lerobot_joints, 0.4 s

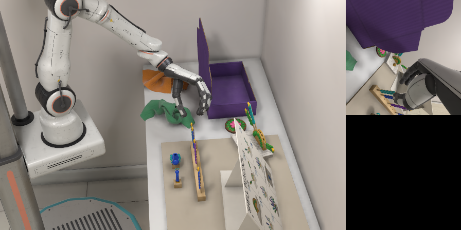R joints -6 9 130 -95 57 61, 529 -149 178, -20 -60 -77, 93 -37 5, 40, tips 30 37 177, 29 93 178, 6 102 178, -17 103 172, -39 106 155. Torso joints 538. Base. Camera -169 -1510 1440, 32 70 -64, 90 -44 -3
{"j1.pos": -5.8, "j2.pos": 8.7, "j3.pos": 130.4, "j4.pos": -95.0, "j5.pos": 57.1, "j6.pos": 61.0, "grip.pos": 29, "thumb_x.pos": 30.0, "thumb_y.pos": 36.6, "thumb_z.pos": 177.3, "index_x.pos": 29.3, "index_y.pos": 93.0, "index_z.pos": 178.0, "middle_x.pos": 5.9, "middle_y.pos": 102.0, "middle_z.pos": 177.6, "ring_x.pos": -17.4, "ring_y.pos": 102.9, "ring_z.pos": 172.3, "little_x.pos": -39.4, "little_y.pos": 106.1, "little_z.pos": 155.2, "t1.pos": 538.5, "forward.pos": 0.0, "left.pos": 0.0, "turn_left.pos": 0.0}

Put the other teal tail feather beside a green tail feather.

{"j1.pos": -5.9, "j2.pos": 9.8, "j3.pos": 130.7, "j4.pos": -95.6, "j5.pos": 57.5, "j6.pos": 61.7, "grip.pos": 29, "thumb_x.pos": 29.9, "thumb_y.pos": 36.7, "thumb_z.pos": 177.3, "index_x.pos": 28.6, "index_y.pos": 93.6, "index_z.pos": 177.5, "middle_x.pos": 5.9, "middle_y.pos": 102.0, "middle_z.pos": 177.5, "ring_x.pos": -17.4, "ring_y.pos": 102.9, "ring_z.pos": 172.4, "little_x.pos": -39.0, "little_y.pos": 106.5, "little_z.pos": 155.0, "t1.pos": 538.5, "forward.pos": -0.1, "left.pos": -0.1, "turn_left.pos": 0.0}
